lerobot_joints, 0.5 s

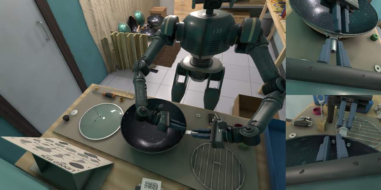R joints 66 18 -74 45 -38 72 66, 562 3 101, -17 94 -31, 92 27 30, 15. L joints 61 29 -63 59 -53 66 -82, 579 68 105, 0 -90 -43, -100 0 -1, 14. Torso joints 351. Base. Camera 1004 55 748, -63 -35 -69, -40 91 -10
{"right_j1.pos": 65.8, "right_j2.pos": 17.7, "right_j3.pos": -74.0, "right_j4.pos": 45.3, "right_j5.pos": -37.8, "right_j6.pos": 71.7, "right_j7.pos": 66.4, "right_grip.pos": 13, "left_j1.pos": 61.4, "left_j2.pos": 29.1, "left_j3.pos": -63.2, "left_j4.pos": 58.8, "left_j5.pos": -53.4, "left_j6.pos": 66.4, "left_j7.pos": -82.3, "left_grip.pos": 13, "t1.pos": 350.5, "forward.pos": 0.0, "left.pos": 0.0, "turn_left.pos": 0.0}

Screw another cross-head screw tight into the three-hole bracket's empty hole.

{"right_j1.pos": 68.1, "right_j2.pos": 12.5, "right_j3.pos": -70.8, "right_j4.pos": 37.3, "right_j5.pos": -47.9, "right_j6.pos": 81.4, "right_j7.pos": 13.0, "right_grip.pos": 13, "left_j1.pos": 61.4, "left_j2.pos": 29.0, "left_j3.pos": -63.1, "left_j4.pos": 58.7, "left_j5.pos": -53.2, "left_j6.pos": 66.5, "left_j7.pos": -82.2, "left_grip.pos": 0, "t1.pos": 350.5, "forward.pos": 0.0, "left.pos": -0.1, "turn_left.pos": 0.0}
